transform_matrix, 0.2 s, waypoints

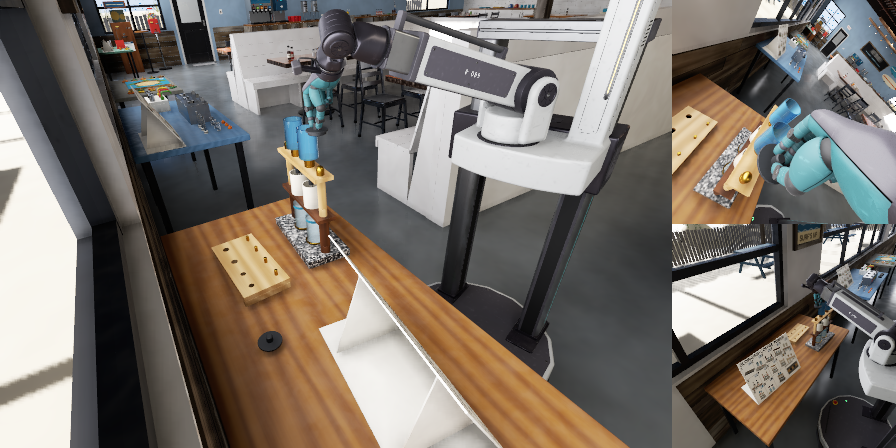R 473 -320 422, -1 1 -100, -36 -93 0, 8, tips 15 35 121, 24 60 122, 5 56 122, -7 29 64, -17 31 57. Base. Camera 1076 343 683, -59 -60 -53, -69 72 -4
matrix: 0.933 -0.360 -0.008 0.473 -0.360 -0.933 0.008 -0.320 -0.010 -0.005 -1.000 0.422; gripper: 0.008; thumb: 0.015 0.035 0.121; index: 0.024 0.060 0.122; middle: 0.005 0.056 0.122; ring: -0.007 0.029 0.064; little: -0.017 0.031 0.057
base: 0.000 0.000 0.000

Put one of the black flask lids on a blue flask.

matrix: 0.939 -0.344 -0.010 0.461 -0.344 -0.939 0.000 -0.359 -0.009 0.004 -1.000 0.454; gripper: 0.000; thumb: 0.015 0.045 0.118; index: 0.023 0.056 0.121; middle: 0.005 0.050 0.120; ring: -0.008 0.029 0.064
